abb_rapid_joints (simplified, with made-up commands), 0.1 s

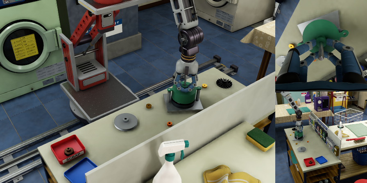R joints -1 65 87 0 28 -44, 792 17 106, 0 0 -100, 71 71 0, 22, tips 18 -18 146, 18 19 146, -18 6 141, -18 -4 141. Torso joints 565. Base. Camera 1548 -766 911, -65 45 -61, 57 82 0
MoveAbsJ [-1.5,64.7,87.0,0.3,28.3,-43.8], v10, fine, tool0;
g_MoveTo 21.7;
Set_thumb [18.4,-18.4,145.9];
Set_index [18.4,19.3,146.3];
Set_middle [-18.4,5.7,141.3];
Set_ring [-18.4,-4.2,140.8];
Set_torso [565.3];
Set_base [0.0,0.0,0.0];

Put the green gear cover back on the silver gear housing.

MoveAbsJ [-1.4,65.4,86.5,0.4,28.2,-43.9], v30, fine, tool0;
g_MoveTo 6.7;
Set_thumb [18.3,9.5,132.0];
Set_index [18.4,-20.5,124.3];
Set_middle [-18.4,-18.2,126.4];
Set_ring [-18.4,18.6,126.7];
